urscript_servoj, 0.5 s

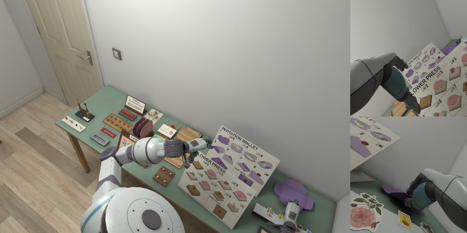R joints 47 29 -26 74 38 -8 -3, 936 -264 52, 69 17 -70, 68 18 71, 0, tips 22 47 152, 30 63 154, 6 65 153. L joints 52 51 -19 138 36 -88 39, 617 237 357, 33 1 -94, -94 14 -32, 119, tips 21 14 152, 30 -130 154, 6 -130 154. Torso joints 507. Base. Camera -32 -202 1466, 48 49 -73, 74 -67 4
servoj([0.8169, 0.4986, -0.4511, 1.2914, 0.6705, -0.1451, -0.0573]) # right
rq_move(255) # right
set_thumb([0.022, 0.047, 0.152]) # right
set_index([0.030, 0.063, 0.154]) # right
set_middle([0.006, 0.065, 0.153]) # right
servoj([0.9075, 0.8966, -0.3386, 2.4163, 0.6326, -1.5409, 0.6880]) # left
rq_move(0) # left
set_thumb([0.021, 0.014, 0.152]) # left
set_index([0.030, -0.130, 0.154]) # left
set_middle([0.006, -0.130, 0.154]) # left
set_torso([0.507])
set_base([0.000, 0.000, 0.0000])

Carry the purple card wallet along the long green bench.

servoj([0.7787, 0.5032, -0.3884, 1.3816, 0.6381, -0.2124, -0.0463]) # right
set_thumb([0.023, 0.060, 0.148]) # right
set_index([0.030, 0.054, 0.150]) # right
set_middle([0.006, 0.062, 0.151]) # right
